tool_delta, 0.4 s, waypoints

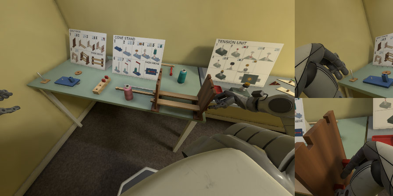R 333 414 341, -70 71 11, 26 11 96, 12, tips 15 31 134, 17 71 136, 7 47 78, -11 43 71. L -555 311 271, -7 73 68, 59 58 -56, 45, tips 14 -20 134, 25 -81 135, 7 -81 135, -11 -82 132. Base. Head -30 47. Camera 515, 0 73 68, 100 0 0

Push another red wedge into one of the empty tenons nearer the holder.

R592529402501501500501t500499500i500500500m500500502r500500500 L500500500500500500501t500500500i500500500m500499500 B500500500
